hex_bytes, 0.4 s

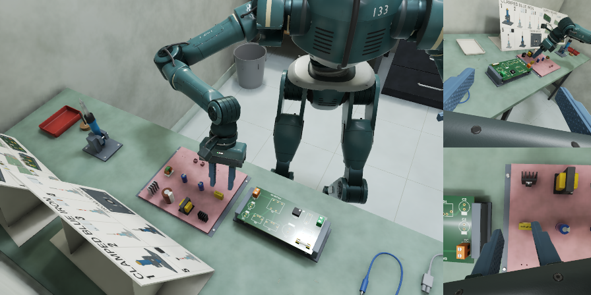R -56 701 504, -10 94 -31, -96 -1 29, 38. L 457 523 465, -95 24 -18, -20 -10 97, 110. Base. Camera 1562, -6 74 67, 100 8 0

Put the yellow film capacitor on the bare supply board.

7C088A9056FE804AC3A7C800800800800800800000800800800
